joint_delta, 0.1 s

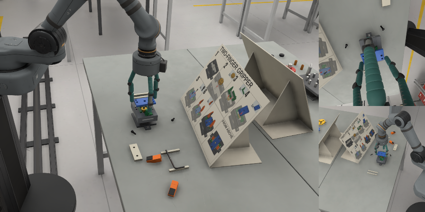R joints 4 1 30 112 -11 45 25, 561 -41 95, 0 0 -100, -66 -75 -1, 91. Torso joints 791. Base. Camera 571 -1046 777, 4 82 -57, 100 -1 6

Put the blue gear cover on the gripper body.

R497505513510500471520491 B500500500
